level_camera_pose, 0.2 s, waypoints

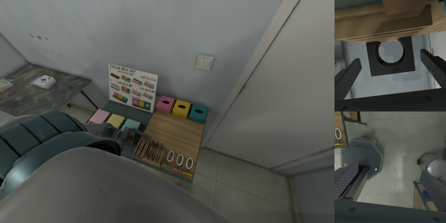R 436 286 13, 0 100 0, 86 0 -52, 128. L -137 759 279, 91 26 -33, 34 0 94, 122. Base. Camera 837, 0 81 59, 100 0 0
R609572253500600500586500448128 L466690320591526467534500594122 B500500500

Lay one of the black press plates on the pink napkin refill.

L469690319
